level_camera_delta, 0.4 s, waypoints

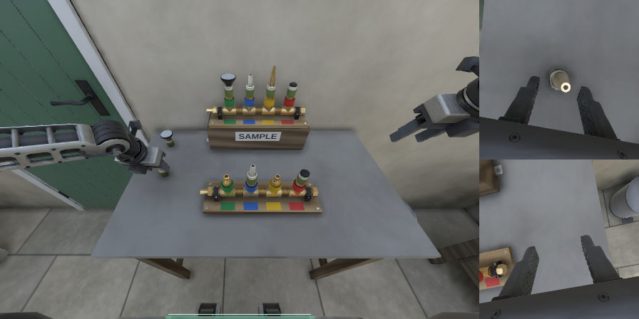R 415 270 309, 0 94 35, 100 0 0, 54. L -273 438 344, 3 94 34, 100 0 -8, 48. Base. Head 0 49. Camera 493, 0 75 66, 100 0 0

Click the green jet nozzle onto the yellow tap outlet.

R500500500 L500534512500500500500 B500500500 E500500
